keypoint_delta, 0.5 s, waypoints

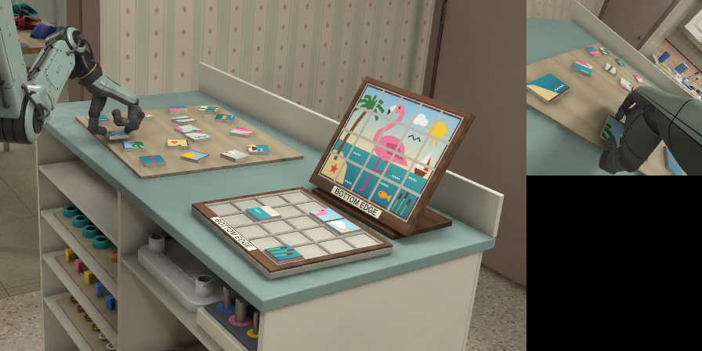R -322 591 1810, 0 100 0, 89 0 46, 27, tips 23 24 129, 22 87 131, 8 53 84, -14 49 75. Base. Camera 611, 2 35 94, 100 -7 0

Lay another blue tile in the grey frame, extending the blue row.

R557464454512501506485501493t500508497i501491497m500500496r500502497 B500500500
